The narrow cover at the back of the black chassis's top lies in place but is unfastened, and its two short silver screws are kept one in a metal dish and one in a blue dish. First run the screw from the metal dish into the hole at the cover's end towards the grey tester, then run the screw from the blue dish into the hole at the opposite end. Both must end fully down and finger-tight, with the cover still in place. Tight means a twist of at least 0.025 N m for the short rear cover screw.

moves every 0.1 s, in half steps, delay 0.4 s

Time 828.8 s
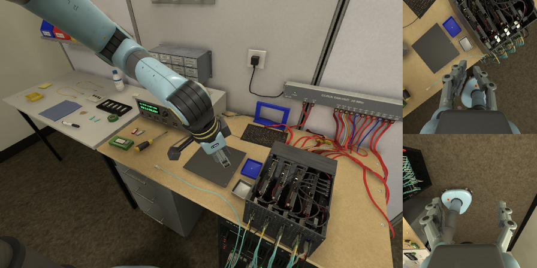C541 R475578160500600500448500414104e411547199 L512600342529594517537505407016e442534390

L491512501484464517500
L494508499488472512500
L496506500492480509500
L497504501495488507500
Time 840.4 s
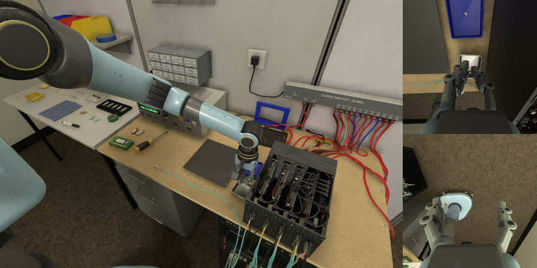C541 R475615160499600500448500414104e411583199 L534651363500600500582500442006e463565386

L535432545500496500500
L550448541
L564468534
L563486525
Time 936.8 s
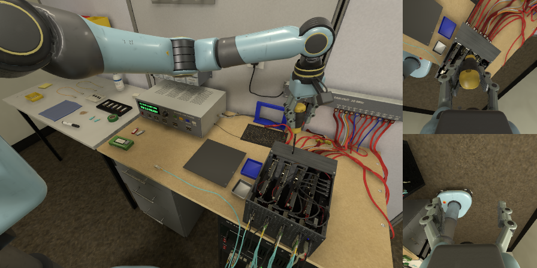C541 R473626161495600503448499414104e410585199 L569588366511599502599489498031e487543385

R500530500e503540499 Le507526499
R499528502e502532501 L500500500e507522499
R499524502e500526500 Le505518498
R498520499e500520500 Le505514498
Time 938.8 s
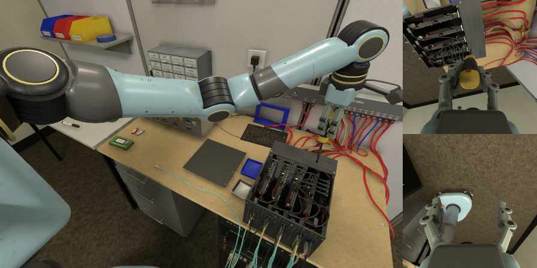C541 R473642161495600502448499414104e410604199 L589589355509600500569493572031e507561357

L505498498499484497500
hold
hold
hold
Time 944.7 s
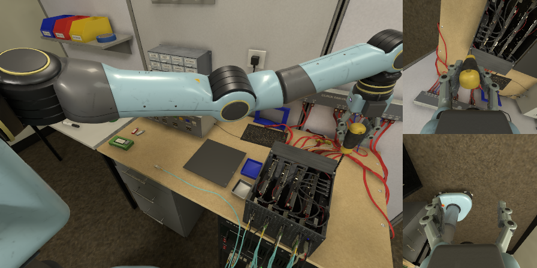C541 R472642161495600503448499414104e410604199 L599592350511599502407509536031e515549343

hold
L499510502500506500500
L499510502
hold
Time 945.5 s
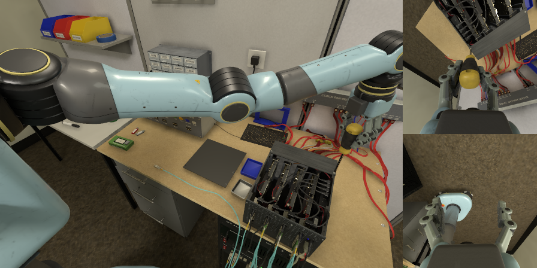C541 R472642161495600503448500414104e410604199 L599592349511599502467502594031e515550342

L496480505490408498500
L497486507487388499500
L495494507486384498500
L498498506487382499500
L494500504487382499500
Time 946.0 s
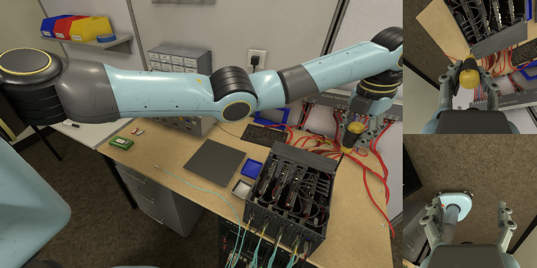C541 R473642161495600503448499414104e410604199 L599590349511599502445504584031e515549342

L492498503486384498500
L488500502486384496500
L490500502486382498500
L492500499486382498500
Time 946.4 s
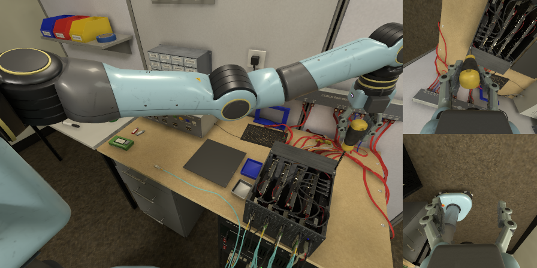C541 R473642161495600502448499414104e410604199 L599589351510599502401510512031e515549343

L493498495487382499500
L494500493487382499500
L496500494486382498500
L495500496486384498500
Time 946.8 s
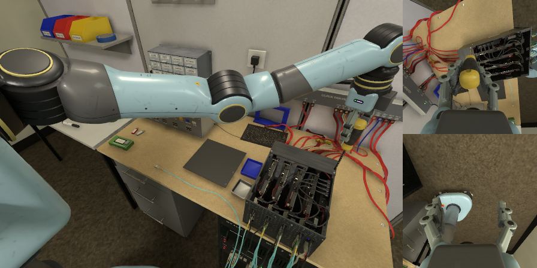C541 R473642162495600503448499414104e410604199 L597589351511599502421510440031e514552345

L498498495486384498500
L501498494486382498500
L501498494486382498500
L499498493486382496500
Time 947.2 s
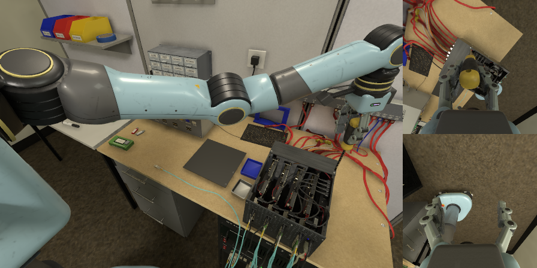C541 R473642161495600503448499414104e410604199 L596590350511599502506501400031e513554345

L500498496486382496500
L503498497486384498500
L505498498486384498500
L508496497487382499500
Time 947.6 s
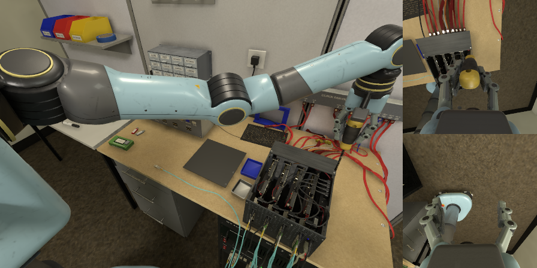C541 R473642161495600503448499414104e410604199 L596589348510599501580492441031e514554344

L507498499487382499500
L505496498488382497500
L506498502488382497500
L505496504488390497500
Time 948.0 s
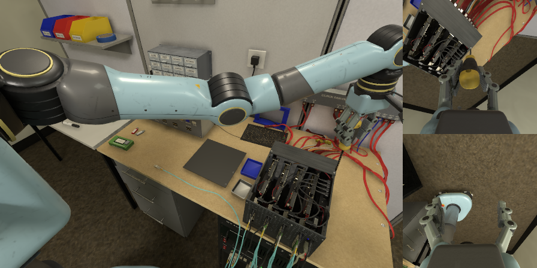C541 R473642161495600503448499414104e410604199 L597589348511599501597489524031e514553344

L503498503492432499500
L498498504496476498500
L500498500500496500500
hold
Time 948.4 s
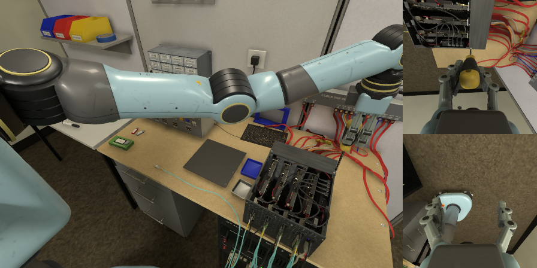C541 R473642161495600503448499414104e410604199 L599589348510599502544494590031e515550342

L498498499500500500500
hold
hold
L497504501
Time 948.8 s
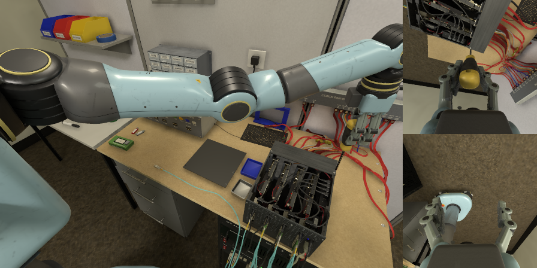C541 R473642161495600503448499414104e410604199 L599589348511599502524496597031e515549342

L497510501
L497514501
L500512500
L502510501
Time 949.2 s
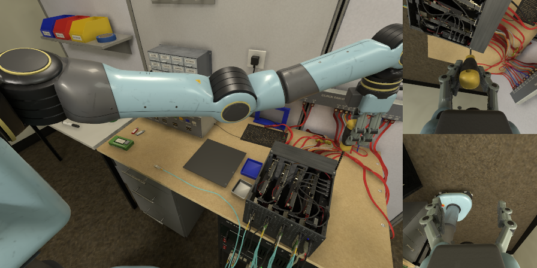C541 R473642161495600503448499414104e410604199 L599589348511599502524496597031e515549342

L502510501500508500500
L499510497506548501500
L496512498511592500500
L498512499512614503500
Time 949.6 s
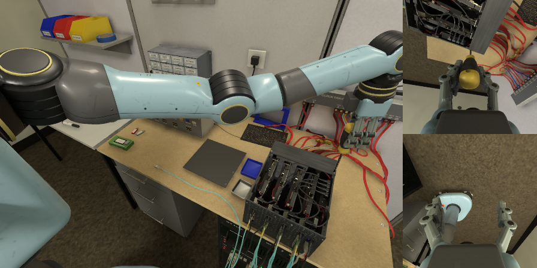C541 R473642161495600503448499414104e410604199 L599592348511599502524496597031e515551342

L496512500512618503500
L494512498514618502500
L494512499514618502500
L495512502514620504500
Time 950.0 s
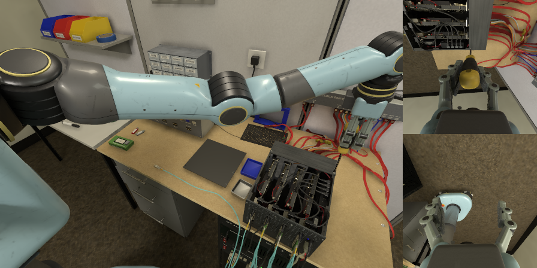C541 R472642161495600503448500414104e410604199 L598592348511599502564491577031e514552342

L495512507512620503500
L497512503514618504500
L498512506514618504500
L498512506514620504500
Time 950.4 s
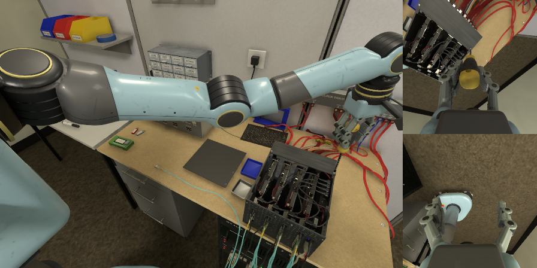C541 R472642161495600503448500414104e410604199 L597592348511599503599488511031e514555344

L501510507513620505500
L499510506514618504500
L502510505514618504500
L502510505514620504500
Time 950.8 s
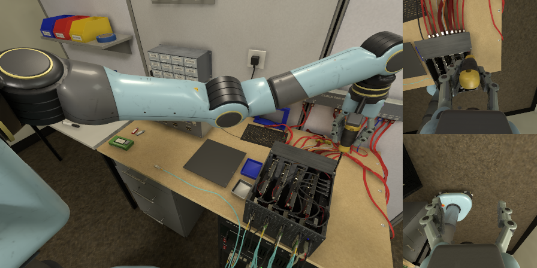C541 R472642161495600503448500414104e410604199 L596592349512599502564494423031e513556345

L504510502516620504500
L504510500516618504500
L504510502514618504500
L506510501513620505500
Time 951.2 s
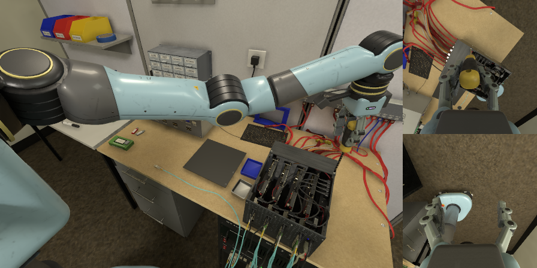C541 R472642161495600503448500414104e410604199 L597592351512599501482503402031e513555346

L506510501513620505500
L504510495516618504500
L502510496514618502500
L503510497514620504500
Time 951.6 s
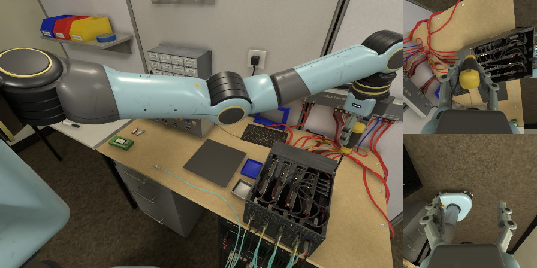C541 R472642161495600503448500414104e410604199 L598592351512599502420511442031e514553345

L501510498514620504500
L502510494516618504500
L500512496514610504500
L497512497510570502500
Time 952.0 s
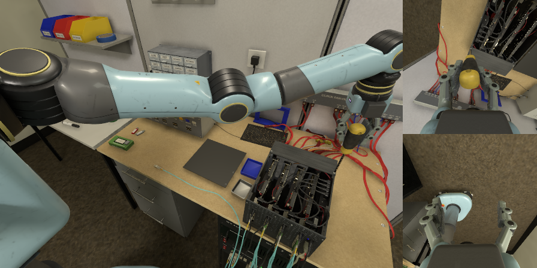C541 R472642161495600503448500414104e410604199 L599592350512599501407511536031e515551343

L497510501504528502500
L498502504
L498494504499492502500
L496486505496452500500
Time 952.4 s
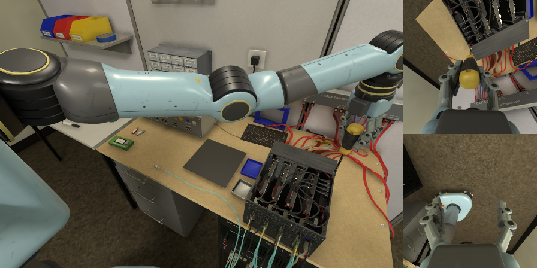C541 R472642161495600503448500414104e410604199 L599592349511599501462503592031e515549342

L494480504490408498500
L496486505487388499500
L497494503487384499500
L497498503487382499500
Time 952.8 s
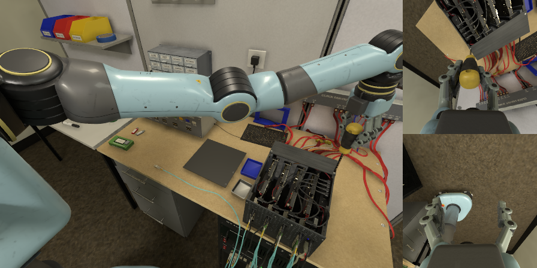C541 R473642161495600503448499414104e410604199 L599592349511599501460503592031e515550342

L493500506486382498500
L491498505486384498500
L492500503486384498500
L494500498487382499500
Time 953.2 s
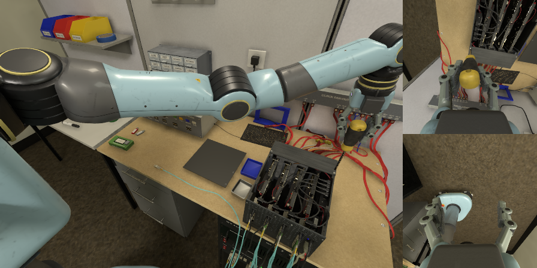C541 R473642161495600503448499414104e410604199 L599589350511599502406509533031e515549343

L493500497487382499500
L492498499486382498500
L494498498486382498500
L494498498486384498500
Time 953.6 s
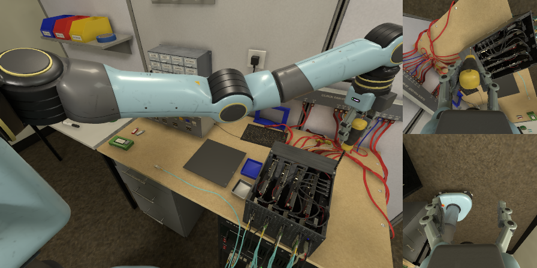C541 R473642161495600503448499414104e410604199 L597589351511599502410511459031e514551345

L496498494486384498500
L496500494486382498500
L499498493487382499500
L501498494487382499500
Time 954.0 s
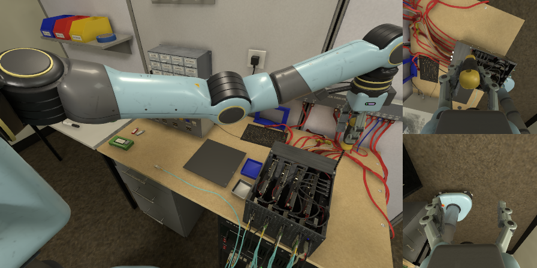C541 R473642162495600502448499414104e410604199 L596589350510599502485503401031e514553345

L501498494486382496500
L502498494486382496500
L503498497486384498500
L503498497486384498500
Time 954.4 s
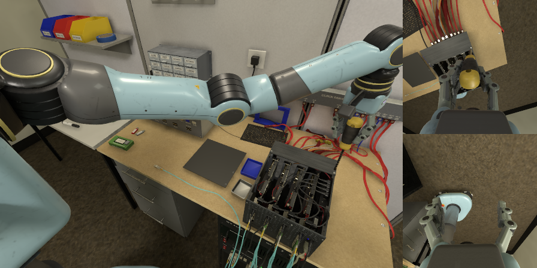C541 R473642161495600503448499414104e410604199 L596590349510599502566495425031e513554345

L508498497487382499500
L505498498488382497500
L505496498488382497500
L503498503486382496500
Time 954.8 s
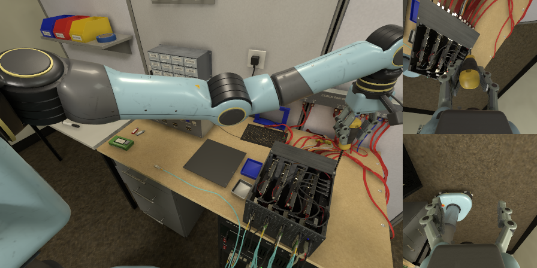C541 R473642161495600503448499414104e410604199 L597589348510599501599490502031e514553344

L502498505486390496500
L502498505492432499500
L501498503497476501500
L500498500500496500500
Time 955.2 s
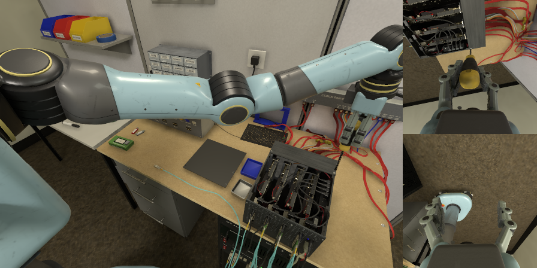C541 R473642161495600503448499414104e410604199 L598589347511599502561492579031e515552342

L498498499
hold
hold
L500504500
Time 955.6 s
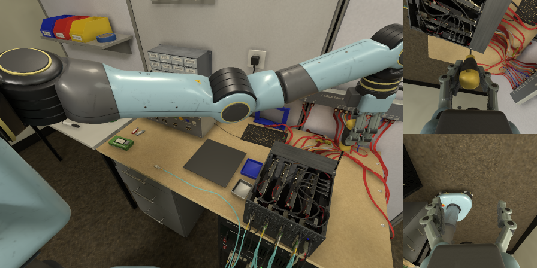C541 R473642161495600503448499414104e410604199 L598589348511599502524496597031e515550342

L500510500
L500512500
L500510500
L500510500
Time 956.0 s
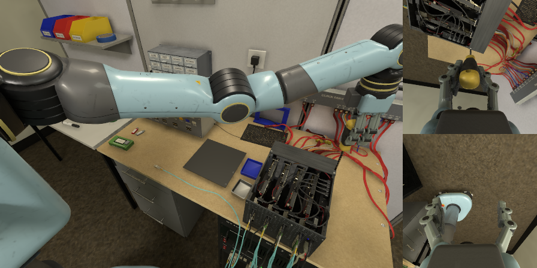C541 R473642161495600503448499414104e410604199 L598589348511599502524496597031e515550342

L502510501500506500500
L499510497506548501500
L498512499510592502500
L496512498512614503500
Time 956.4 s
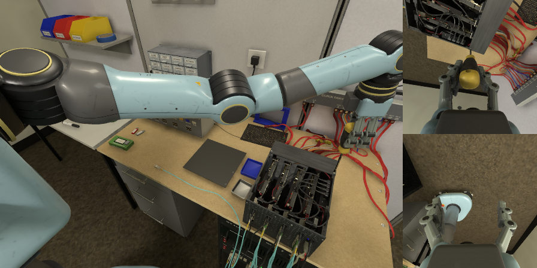C541 R473642161495600503448499414104e410604199 L599592348511599502524496597031e515551342

L494512499513618501500
L494512499514620502500
L496512500514620504500
L497512503514618504500
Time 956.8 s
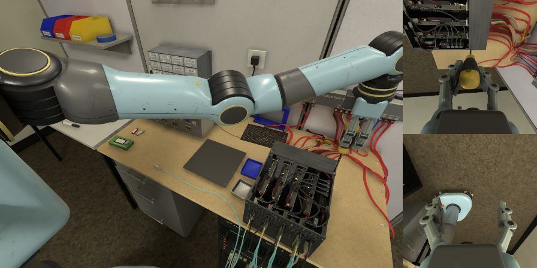C541 R472642161495600503448500414104e410604199 L598592348511599502563492577031e515551342

L496512505512618503500
L495512507512620503500
L498510504514620504500
L499510506514620504500
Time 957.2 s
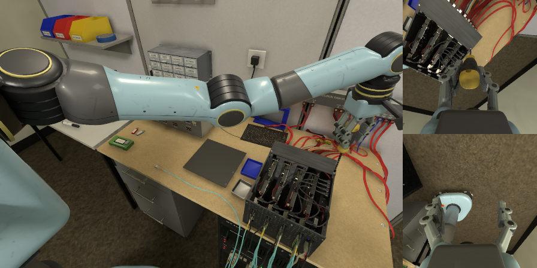C541 R472642161495600503448500414104e410604199 L597592348511599502599489500031e514554343

L500510504514618504500
L500510504514618504500
L502510505514620504500
L502510505514620504500
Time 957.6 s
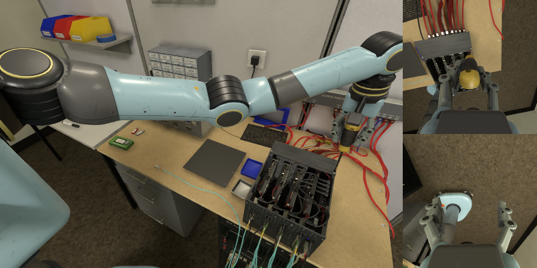C541 R472642161495600503448500414104e410604199 L596592349511599502564494423031e513555345

L503510503514620504500
L506510502514620504500
L504510502514618504500
L504510500514618504500
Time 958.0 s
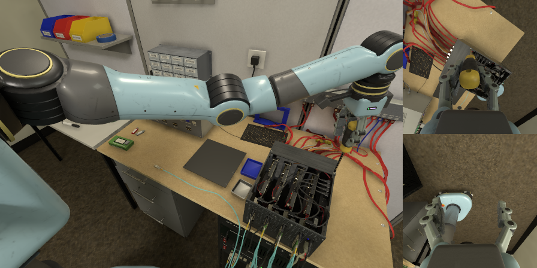C541 R472642161495600503448500414104e410604199 L597592350511599502482504402031e513554345

L504510500514620504500
L504510500514620504500
L505510498514618504500
L504510495516618504500
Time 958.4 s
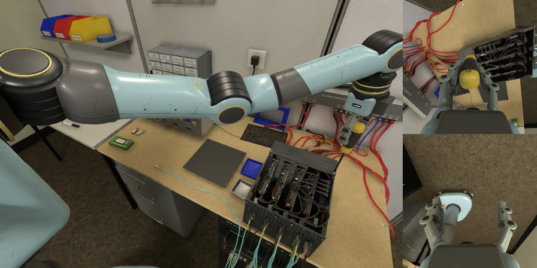C541 R472642161495600503448500414104e410604199 L598592351512599502414511451031e514553345

L505510493516620504500
L502510494516620504500
L499510497512610503500
L496512498508570501500
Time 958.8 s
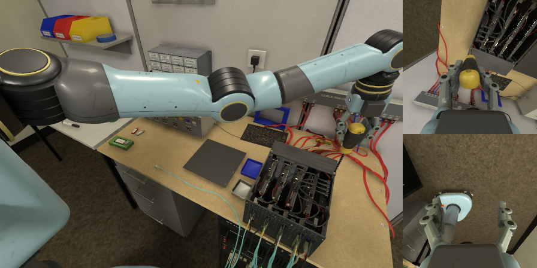C541 R472642161495600503448500414104e410604199 L599592351512599501404511525031e515550343

L497510501504528502500
L499502502
L497492503499492502500
L497484503496452500500
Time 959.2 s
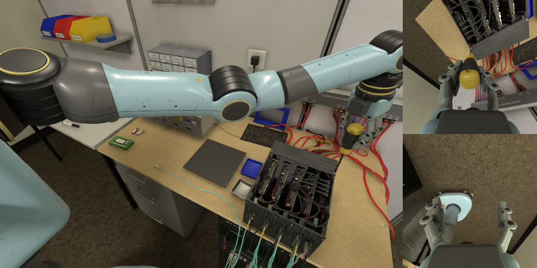C541 R473642161495600503448500414104e410604199 L599592349511599501462503592031e515549342

L494480504490408498500
L496486505487388499500
L498496506487384499500
L495500507486382498500
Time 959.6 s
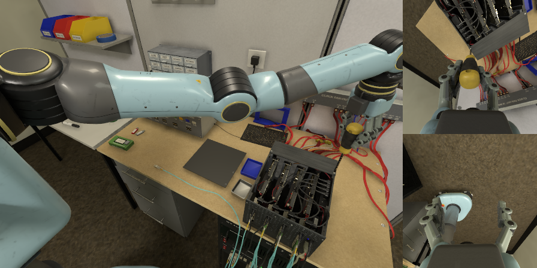C541 R473642161495600503448499414104e410604199 L599591349511599501461503592031e515550342

L493500506486382498500
L491498505486384498500
L492498499487384499500
L493500497487382499500
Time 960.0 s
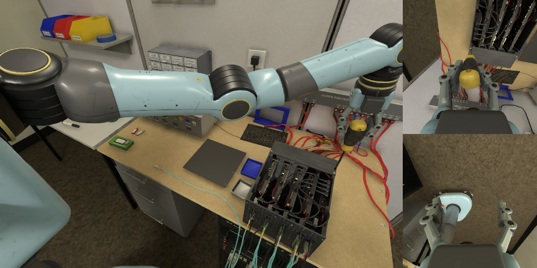C541 R473642161495600503448499414104e410604199 L599589350511599502406509534031e515549343

L493500497487382499500
L494498499486382498500
L494498498486382498500
L494500498486384498500
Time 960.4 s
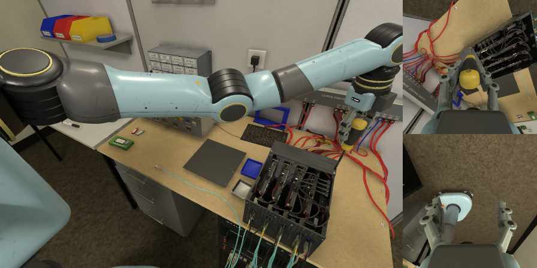C541 R473642161495600503448499414104e410604199 L597589351511599502414510449031e514551345

L495500496486384498500
L496498494486382498500
L499498491487382499500
L501498492487382499500
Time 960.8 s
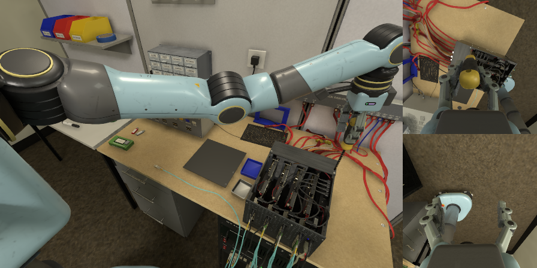C541 R473642161495600503448499414104e410604199 L596589350510599502484503401031e514553345

L501498494486382496500
L500498496486382496500
L503498499486384498500
L505498498486384498500
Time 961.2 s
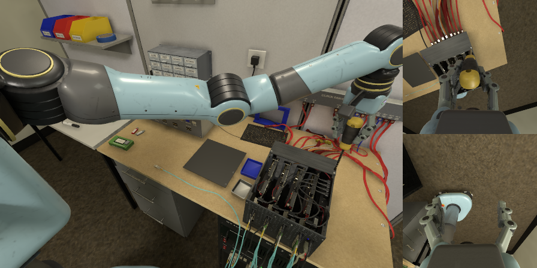C541 R473642161495600502448499414104e410604199 L596590349510599502565495424031e513554345

L509498495487382499500
L506498496488382497500
L504496500488382497500
L502498505486382496500
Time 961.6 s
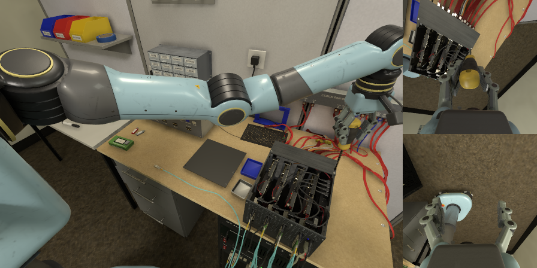C541 R473642162495600502448499414104e410604199 L596590348510599501599490491031e514554344

L502498505486390496500
L503498503492432499500
L502498501497476501500
L500496500500496500500
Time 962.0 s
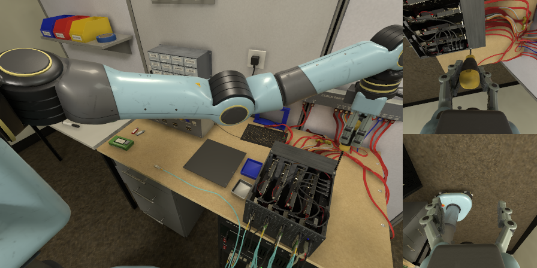C541 R473642161495600503448499414104e410604199 L598589348511599502562492578031e515552342

L497498501
hold
hold
L501504498
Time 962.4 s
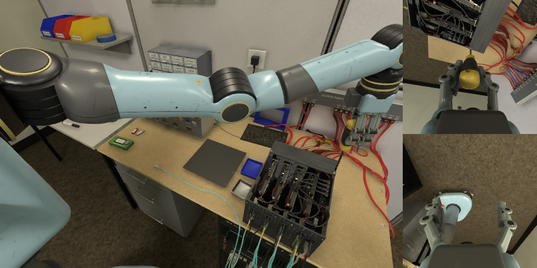C541 R473642161495600503448499414104e410604199 L599589348511599502525496597031e515550342

L503510499
L502512501
L500510500
L500510500
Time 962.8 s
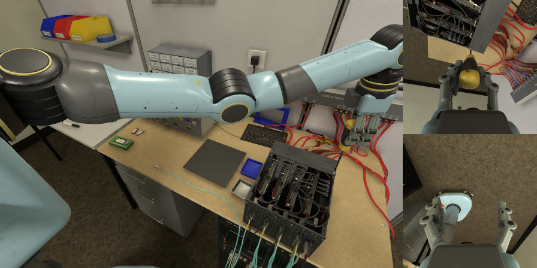C541 R473642161495600503448499414104e410604199 L598589348511599502525496597031e515550342

L502510501500506500500
L499512497506548501500
L499512497510592502500
L498512499512614503500
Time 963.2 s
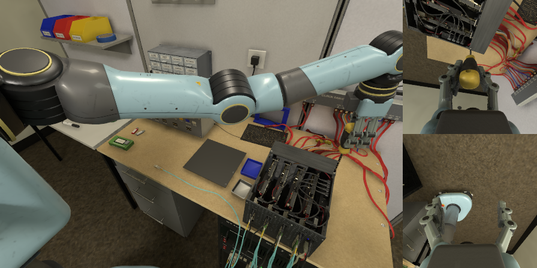C541 R473642161495600503448499414104e410604199 L599592348511599502525496597031e515551342

L496512500512618503500
L494512499513618501500
L493512501513620501500
L497512501514620504500
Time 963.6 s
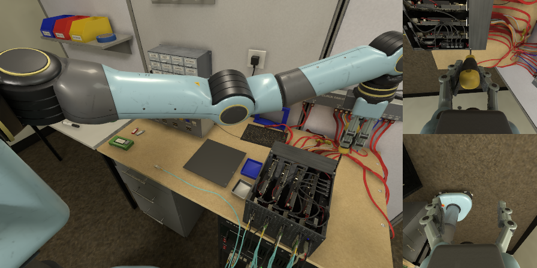C541 R472642161495600503448500414104e410604199 L598592348511599502555492583031e515551342

L497512503514620504500
L498512504514618504500
L498512506512618503500
L500512504514620504500
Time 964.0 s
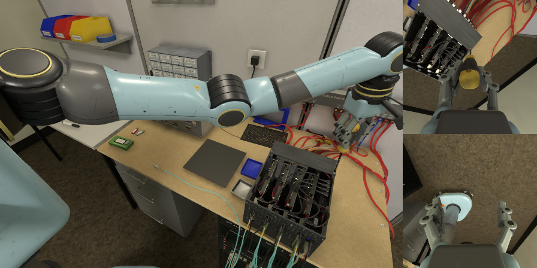C541 R472642161495600503448500414104e410604199 L597592348511599502599489500031e514554344

L498512506514620502500
L500512504514618502500
L504512506514618504500
L506512507514620504500
